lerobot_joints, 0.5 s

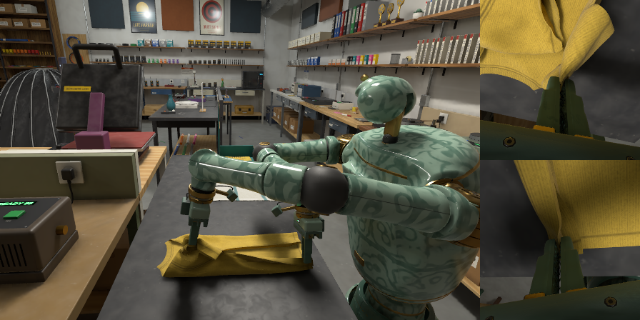R joints 102 10 -91 119 108 -92 138, 366 65 842, 1 25 -97, -3 -97 -25, 4. L joints 120 4 -110 54 -103 91 -157, 682 49 910, 19 0 -98, -4 100 -1, 3. Torso joints 188. Base. Camera 634 690 1349, -11 -94 -32, -99 11 2
{"right_j1.pos": 101.5, "right_j2.pos": 10.4, "right_j3.pos": -90.7, "right_j4.pos": 119.0, "right_j5.pos": 107.9, "right_j6.pos": -92.1, "right_j7.pos": 138.2, "right_grip.pos": 4, "left_j1.pos": 120.2, "left_j2.pos": 4.3, "left_j3.pos": -109.6, "left_j4.pos": 54.3, "left_j5.pos": -102.9, "left_j6.pos": 91.3, "left_j7.pos": -157.0, "left_grip.pos": 3, "t1.pos": 188.4, "forward.pos": 0.0, "left.pos": 0.0, "turn_left.pos": 0.0}

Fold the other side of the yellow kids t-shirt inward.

{"right_j1.pos": 96.8, "right_j2.pos": 16.2, "right_j3.pos": -89.0, "right_j4.pos": 123.9, "right_j5.pos": 101.1, "right_j6.pos": -88.1, "right_j7.pos": 135.6, "right_grip.pos": 1, "left_j1.pos": 116.9, "left_j2.pos": 3.7, "left_j3.pos": -108.0, "left_j4.pos": 57.6, "left_j5.pos": -104.3, "left_j6.pos": 83.7, "left_j7.pos": -157.6, "left_grip.pos": 2, "t1.pos": 188.4, "forward.pos": 0.0, "left.pos": -0.1, "turn_left.pos": 0.0}
